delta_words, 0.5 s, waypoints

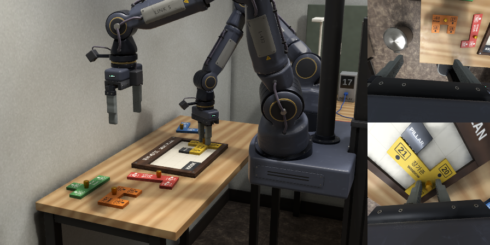R 76 599 1803, 0 100 -1, -52 1 85, 30. L -149 350 1275, 0 100 0, 41 0 91, 110. Base. Camera 1371, 0 28 96, 100 0 0

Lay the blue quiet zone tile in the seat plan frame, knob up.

R up 12 away 1 tipaway 0 close 1 L right 0 B500500500
